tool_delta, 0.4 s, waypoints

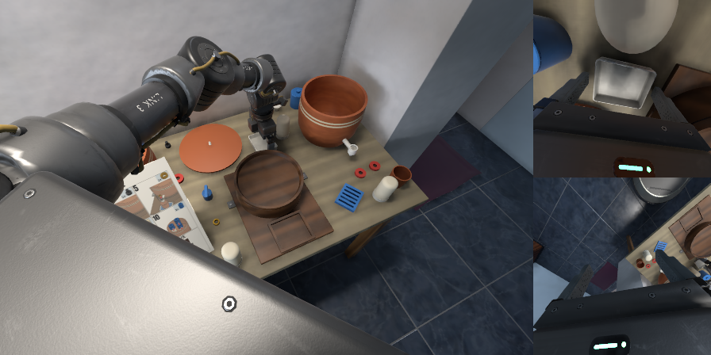R 457 245 165, 0 100 0, -99 0 12, 110. L -14 694 599, 0 100 0, 43 0 -90, 110. Base. Head 26 57. Camera 717, 0 84 54, 100 0 0

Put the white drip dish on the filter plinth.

R500500500 L500500500500500500476 B500500500
